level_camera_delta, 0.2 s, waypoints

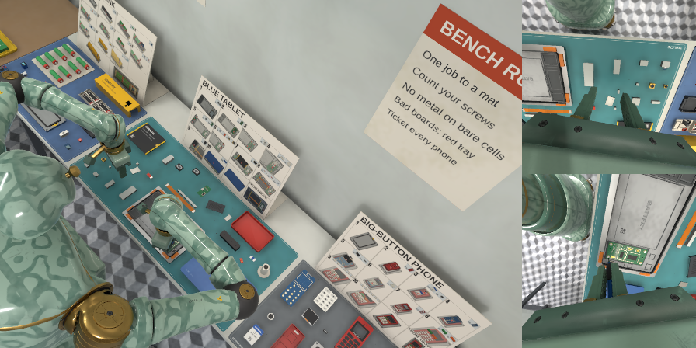R -92 1209 498, 0 100 0, 31 0 95, 11. L -278 1197 740, 0 100 0, -59 0 81, 43. Base. Camera 1282, 13 84 53, 99 -15 0

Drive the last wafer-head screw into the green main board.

R499501500500495500489 B500500500
